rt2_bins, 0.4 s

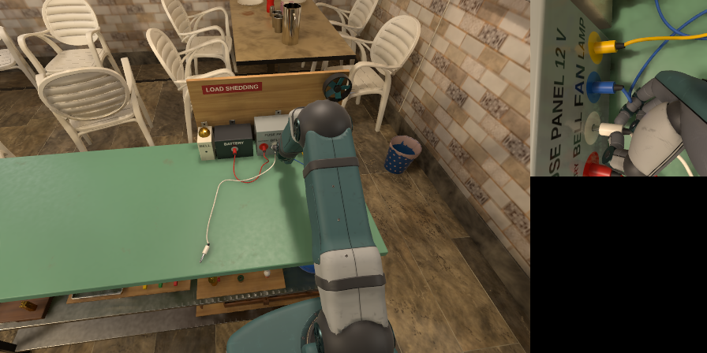R 754 -88 44, 83 35 -43, -15 -61 -78, 1, tips 16 34 106, 19 58 108, 6 43 72. Base. Head -15 49. Camera 14 153 769, 64 -17 -75, -26 -97 0

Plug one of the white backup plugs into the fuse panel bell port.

0 134 127 128 128 128 128 255 128 131 127 128 126 127 128 128 127 128 128 128 128 128
